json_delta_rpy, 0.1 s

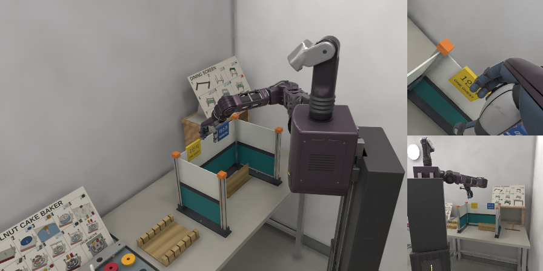R 444 -378 406, -2 -4 -100, 91 -42 0, 45, tips 13 11 105, 18 68 106, 3 68 105, -11 68 102, -23 70 91. Base. Camera 173 879 1157, 20 -85 -50, -98 -19 -7

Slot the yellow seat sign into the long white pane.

{"arm": {"position": {"x": -7.9, "y": 6.5, "z": 3.7}}}
